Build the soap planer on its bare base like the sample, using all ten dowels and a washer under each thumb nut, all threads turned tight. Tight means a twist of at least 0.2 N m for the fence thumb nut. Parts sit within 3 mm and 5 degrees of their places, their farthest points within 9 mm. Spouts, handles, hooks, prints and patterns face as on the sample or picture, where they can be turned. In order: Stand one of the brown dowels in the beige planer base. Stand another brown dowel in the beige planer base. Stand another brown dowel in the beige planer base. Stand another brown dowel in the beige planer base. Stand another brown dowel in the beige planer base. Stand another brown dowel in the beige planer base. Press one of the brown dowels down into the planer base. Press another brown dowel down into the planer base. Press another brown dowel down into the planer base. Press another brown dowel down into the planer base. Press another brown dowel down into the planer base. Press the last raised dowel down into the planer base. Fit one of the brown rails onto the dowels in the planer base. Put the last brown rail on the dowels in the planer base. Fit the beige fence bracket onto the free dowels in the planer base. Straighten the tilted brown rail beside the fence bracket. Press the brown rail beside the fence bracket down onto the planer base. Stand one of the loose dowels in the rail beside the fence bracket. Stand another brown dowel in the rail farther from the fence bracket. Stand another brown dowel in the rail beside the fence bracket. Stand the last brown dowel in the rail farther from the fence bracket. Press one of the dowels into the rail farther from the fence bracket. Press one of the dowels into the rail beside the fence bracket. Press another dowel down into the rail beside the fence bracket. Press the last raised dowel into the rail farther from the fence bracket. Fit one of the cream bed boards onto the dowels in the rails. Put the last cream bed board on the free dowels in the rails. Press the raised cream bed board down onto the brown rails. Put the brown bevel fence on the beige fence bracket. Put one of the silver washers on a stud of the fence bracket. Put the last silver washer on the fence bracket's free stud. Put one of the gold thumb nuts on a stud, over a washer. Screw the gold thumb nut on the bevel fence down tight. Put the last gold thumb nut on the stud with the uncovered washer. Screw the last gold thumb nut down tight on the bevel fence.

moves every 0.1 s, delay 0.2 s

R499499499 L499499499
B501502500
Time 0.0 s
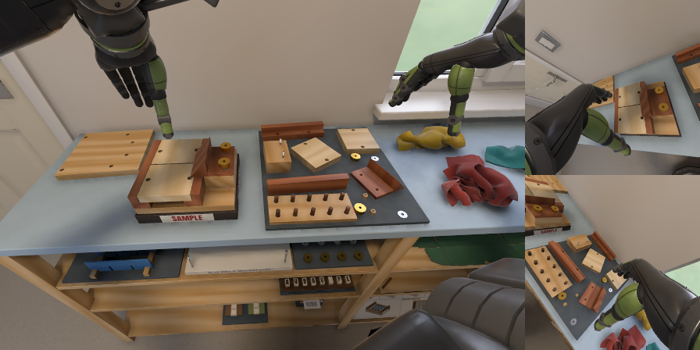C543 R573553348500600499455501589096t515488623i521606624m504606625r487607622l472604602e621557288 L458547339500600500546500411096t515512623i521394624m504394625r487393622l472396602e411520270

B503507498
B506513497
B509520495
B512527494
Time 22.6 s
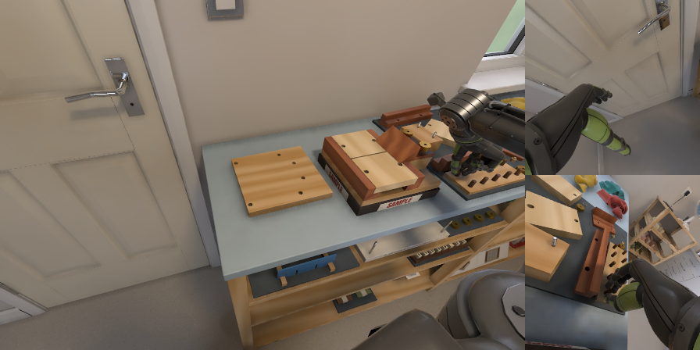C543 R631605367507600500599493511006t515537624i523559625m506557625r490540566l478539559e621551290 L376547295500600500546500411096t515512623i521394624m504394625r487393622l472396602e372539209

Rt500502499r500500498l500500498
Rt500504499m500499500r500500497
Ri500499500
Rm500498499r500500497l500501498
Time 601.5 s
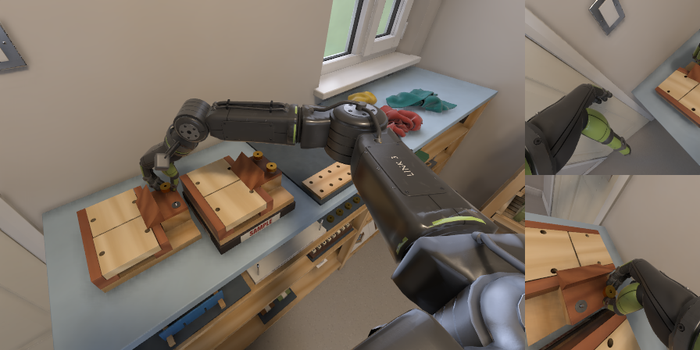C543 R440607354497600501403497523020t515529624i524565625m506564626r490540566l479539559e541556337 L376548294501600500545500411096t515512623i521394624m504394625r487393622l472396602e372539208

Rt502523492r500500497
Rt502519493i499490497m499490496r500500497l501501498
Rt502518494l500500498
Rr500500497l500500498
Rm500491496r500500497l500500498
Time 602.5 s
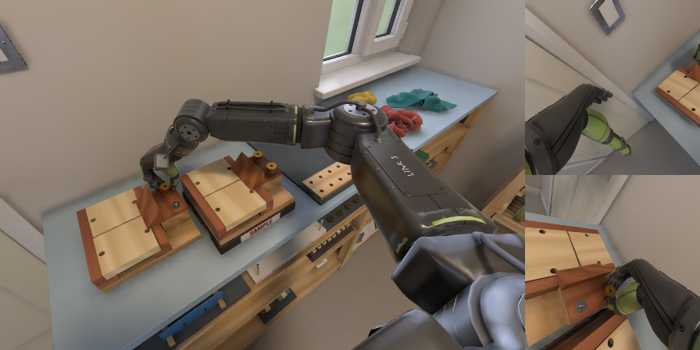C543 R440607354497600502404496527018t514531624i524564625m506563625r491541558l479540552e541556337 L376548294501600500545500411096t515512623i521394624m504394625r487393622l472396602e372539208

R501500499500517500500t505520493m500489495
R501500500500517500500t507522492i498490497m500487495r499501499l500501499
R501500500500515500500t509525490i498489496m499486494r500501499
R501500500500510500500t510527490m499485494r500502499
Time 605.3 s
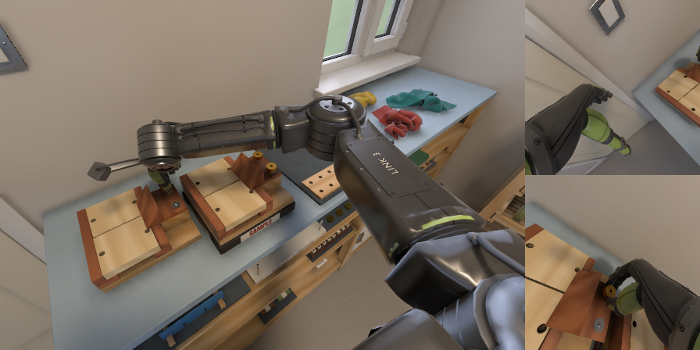C543 R440607354499600504450496586017t513531624i524563625m507563625r490543556l478542551e530553336 L376548294501600500545500411096t515512623i521394624m504394625r487393622l472396602e372539208

R500500499500507501500
R500500499500506501500
R500500500499506500500
hold
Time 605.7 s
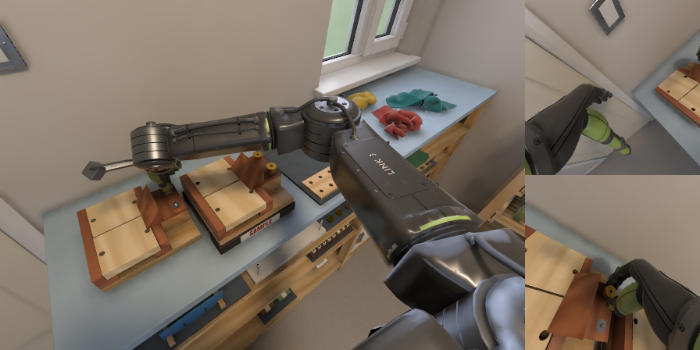C543 R440607354499600504457496590018t513530624i524563625m507563625r490543556l478542551e528553335 L376548294501600500545500411096t515512623i521394624m504394625r487393622l472396602e372539209

Rt514527489i498490497
Rt503524490
hold
Rt495512496m499490496
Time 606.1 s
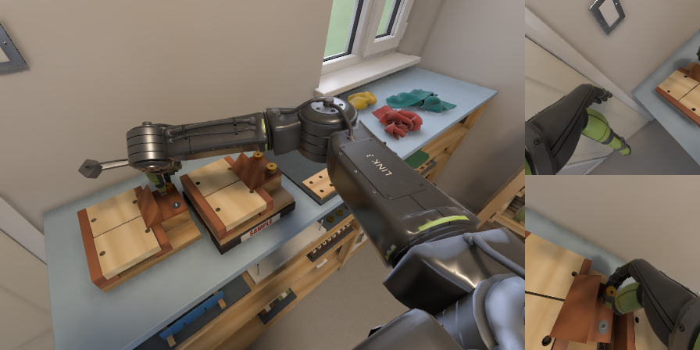C543 R440607354500600503461497592012t526535623i523561625m506563625r490543556l478542551e528553335 L376549294501600500546500411096t515512623i521394624m504394625r487393622l472396602e372539209

Rt497501500i500499500m500498499
R502498499t498495502i501503501m501503501
Rt498493501i501506500m501505500
Rt498492501i500507500m500506500
Rt492486501i500510500m500510500r500498504l500498504
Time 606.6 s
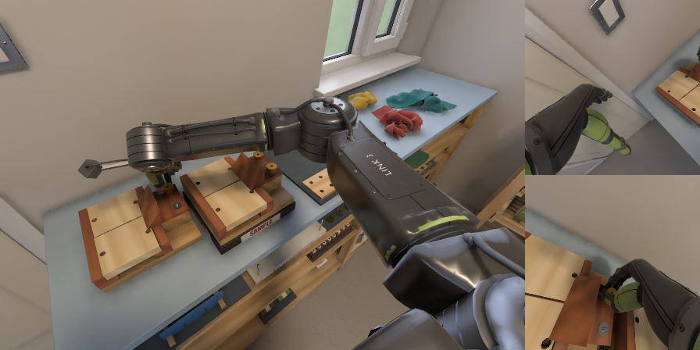C543 R440607353500600503461497592009t529537622i523560625m506563625r490543556l478542551e528553335 L376548294501600500545500411096t515512623i521394624m504394625r487393622l472396602e372539208

Rt490487502i500508501m500507501r500499503l500499503
Rt491492501i501505501r500498507l501498506
R501498499t494498500r500499504
R501491499t497500500r500500504l500500503e497492499
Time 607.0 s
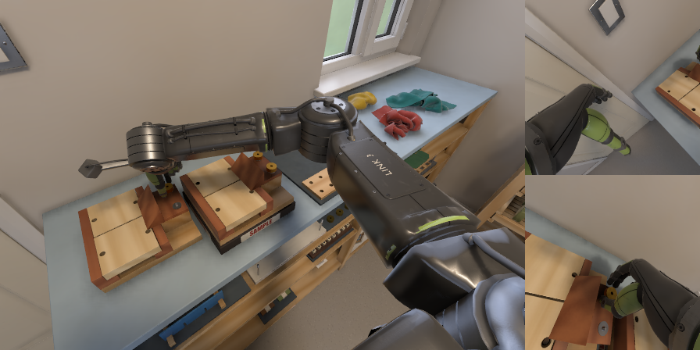C543 R440607354500600503461497592034t520523624i523571625m506572625r490542559l478540554e528553335 L376548294501600500545500411096t515512623i521394624m504394625r487393622l472396602e372539208

R501482499t498500500r500500502l500500502
R510475502r500500502
R521472506
R535475510r500500501l501500501
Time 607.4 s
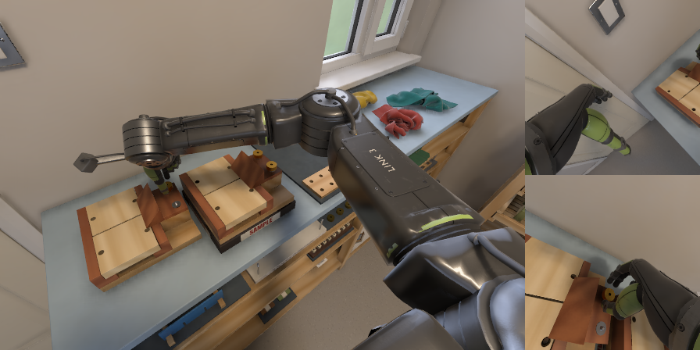C543 R440601353500600503461497592035t516522624i524572625m506572626r490541564l478539558e529547335 L376547294501600500546500411096t515512623i521394624m504394625r487393622l472396602e373539209

R545476513500499500500r500499501
R551477514e548488503
R552478514500499500500e550490500
R552482514e551493496
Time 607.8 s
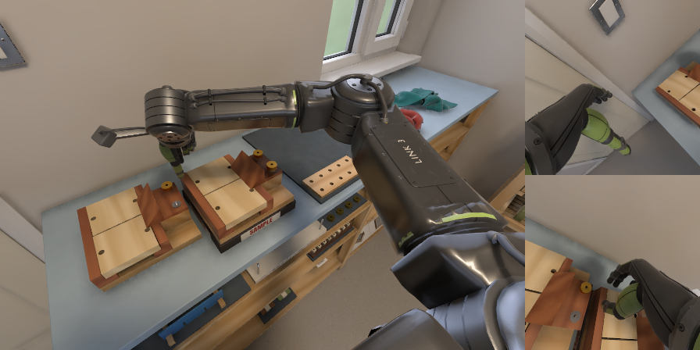C543 R456591358499600504460496592035t516522624i524572625m506572626r490540565l479539559e547543337 L376547294501600500545500411096t515512623i521394624m504394625r487393622l472396602e372538209

R553487515500499500500
R553491515
R554495516500499500500
R555501516
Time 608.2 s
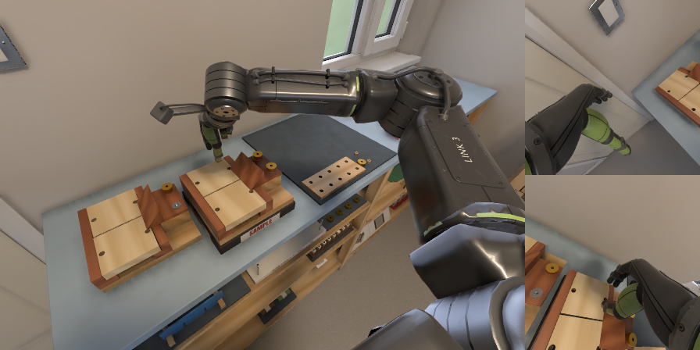C543 R478585365499600504459496591035t516522624i524572625m506572626r490540566l479539559e569543334 L376548294501600500546500411096t515512623i521394624m504394625r487393622l472396602e372539208

R555504516499499500500e547506480
R554508515499498500500e543506478
R553511515
R552515514
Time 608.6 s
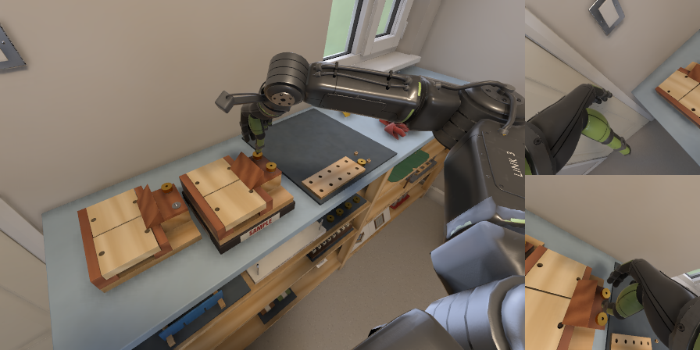C543 R501586372499600503458496591035t516522624i524572625m506572626r490540566l479539559e589546326 L376548294501600500545500411096t515512623i521394624m504394625r487393622l472396602e372539208

R551516515500499500500
R551517515
R552517515
R551516514501499499500
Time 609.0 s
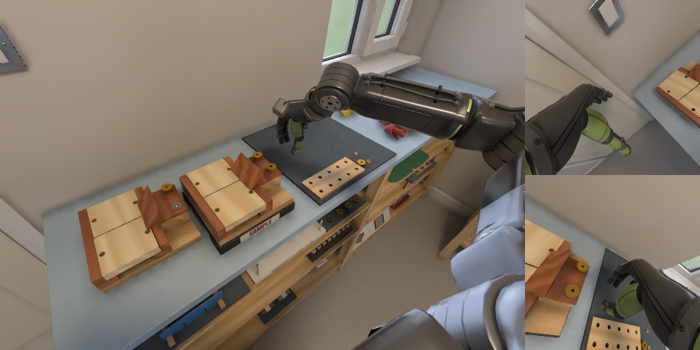C543 R524593379499600503456497590035t516522624i524572625m506572626r490540566l479539559e603551315 L376549294501600500545500411096t515512623i521394624m504394625r487393622l472396602e372540208

R551516514
R551517514500499500500
R551517515
R551517515500499500500
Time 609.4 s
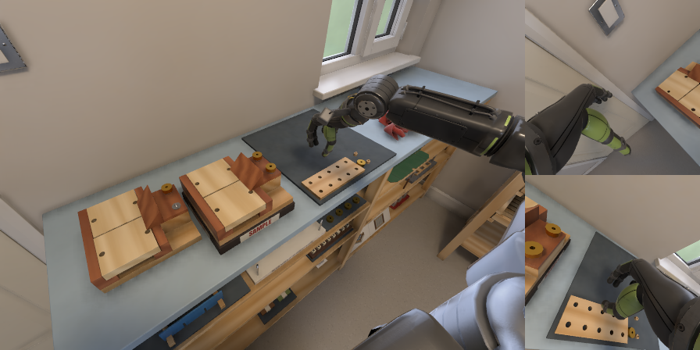C543 R546601386499600504455496589035t515522624i524572625m506572626r490540566l479539559e611553306 L376549294501600500545500411096t515512623i521394624m504394625r487393622l472396602e372540208

R551517514
R547515513501499500500
R542514511
R532514509
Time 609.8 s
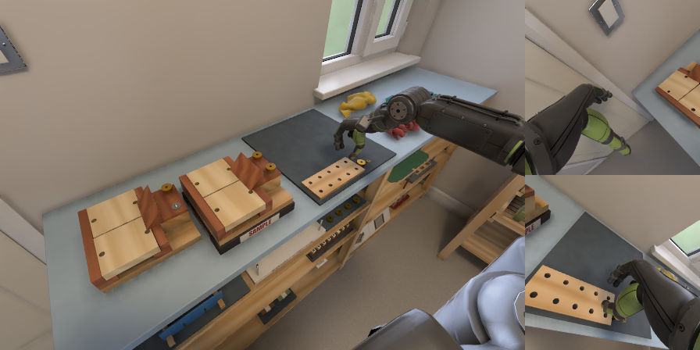C543 R568609392499600503454497589035t515522624i524572625m506572626r490540566l479539559e614554302 L376549294501600500545500411096t515512623i521394624m504394625r487393622l472396602e372540208

R522514506500499499500
R511511502
R504508500
R500504499
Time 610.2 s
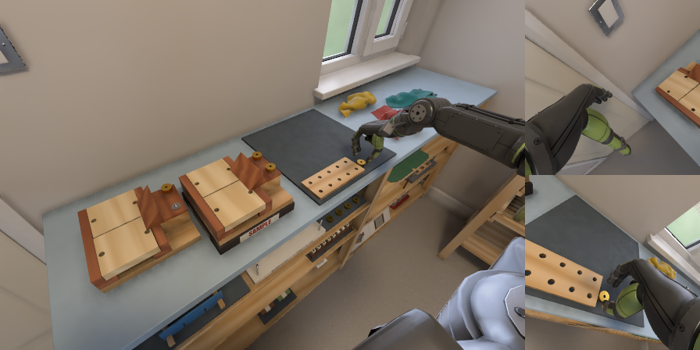C543 R580616396499600503453497588035t515522624i524572625m506572626r490540566l479539559e613555303 L376549294501600500545500411096t515512623i521394624m504394625r487393622l472396602e371540208

hold
hold
R499498499
hold
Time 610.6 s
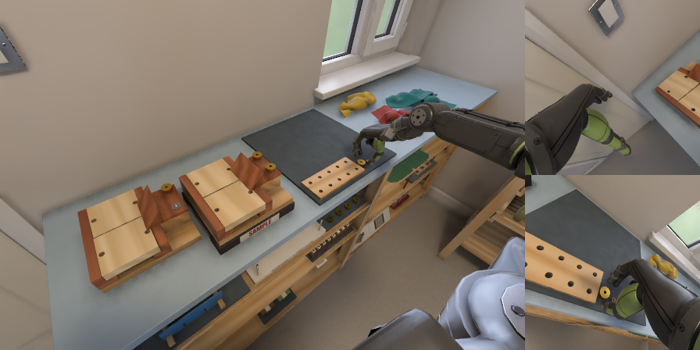C543 R581618396499600503453497588035t515522624i524572625m506572626r490540566l479539559e613555303 L376549294501600500545500411096t515512623i521394624m504394625r487393622l472396602e372540208

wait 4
R499501499
R498503499
R499505500
R500506500
